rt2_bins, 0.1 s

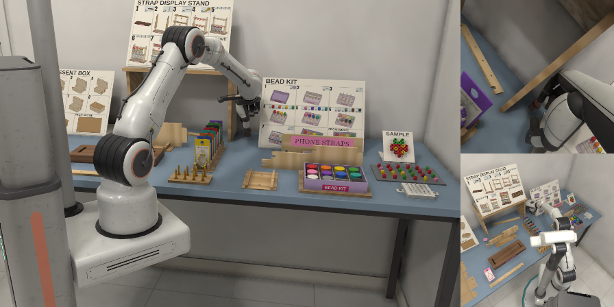R 741 417 69, 25 16 -96, 45 85 26, 23, tips 24 36 155, 24 97 156, 9 62 105, -14 57 94, -30 55 85. Base. Camera -269 -929 543, 54 77 -34, 82 -57 1

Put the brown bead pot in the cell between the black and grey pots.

0 129 129 127 127 128 127 213 128 128 128 128 128 128 128 128 128 128 128 128 128 128 128 128 128 128
